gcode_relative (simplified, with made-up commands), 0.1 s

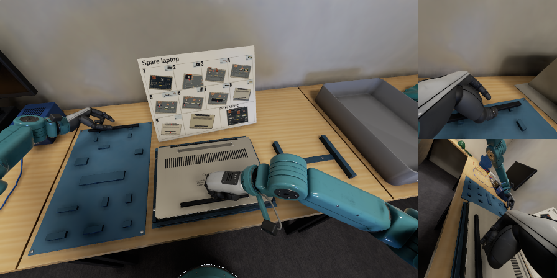R 360 -8 58, 4 13 -99, 31 94 14, 0, tips 21 44 80, 18 48 124, 6 44 75. L 644 422 39, 17 -77 -62, -98 -21 0, 11, tips 15 -28 124, 15 -65 125, 6 -44 74. Base. Camera 179 3 529, 63 3 -77, 4 -100 0

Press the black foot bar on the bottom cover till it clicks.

T1 G91 G1 X0.1 Y-1.0 Z-7.0
T2 G91 G1 X0.1 Y0.9 Z-7.0
